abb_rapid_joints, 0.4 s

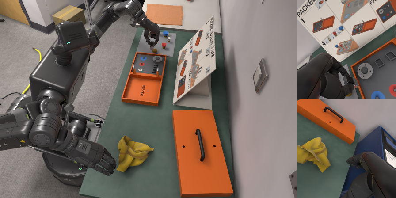R joints 61 127 -17 122 119 -62 18, 389 -404 149, 0 0 -100, 100 0 0, 96, tips 15 -12 123, 21 106 124, 4 106 125, -13 107 122, -28 104 102. L joints 125 79 -68 124 86 -94 45, 465 339 113, 0 0 -100, -100 -4 0, 4, tips 15 -34 124, 16 -60 125, 6 -45 62, -10 -43 56, -22 -42 51. Torso joints 82. Base. Camera 614 -693 862, -10 64 -77, 99 16 0
T_ROB_R: MoveAbsJ [61.1,127.4,-17.1,122.5,118.5,-62.4,18.2], vmax, fine, tool0;
T_ROB_R: g_MoveTo 96.0;
T_ROB_R: Set_thumb [14.9,-12.0,123.1];
T_ROB_R: Set_index [21.1,105.6,124.2];
T_ROB_R: Set_middle [3.9,106.3,125.3];
T_ROB_R: Set_ring [-12.5,106.7,121.6];
T_ROB_R: Set_little [-28.2,104.3,102.2];
T_ROB_L: MoveAbsJ [124.6,79.3,-67.8,123.6,85.7,-93.8,45.3], vmax, fine, tool0;
T_ROB_L: g_MoveTo 3.9;
T_ROB_L: Set_thumb [14.8,-33.8,123.7];
T_ROB_L: Set_index [15.5,-60.4,125.0];
T_ROB_L: Set_middle [6.4,-45.0,62.4];
T_ROB_L: Set_ring [-10.0,-42.9,55.8];
T_ROB_L: Set_little [-22.0,-41.9,50.6];
Set_torso [82.2];
Set_base [0.0,0.0,0.0];

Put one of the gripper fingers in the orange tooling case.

T_ROB_L: MoveAbsJ [124.0,65.6,-71.6,123.3,80.7,-93.2,56.2], vmax, fine, tool0;
T_ROB_L: g_MoveTo 0.0;
T_ROB_L: Set_thumb [18.9,-59.7,112.6];
T_ROB_L: Set_index [20.2,-34.3,113.0];
T_ROB_L: Set_middle [6.4,-45.0,62.3];
T_ROB_L: Set_ring [-10.1,-43.2,55.8];
T_ROB_L: Set_little [-21.6,-41.9,50.5];
Set_base [0.0,0.1,0.0];
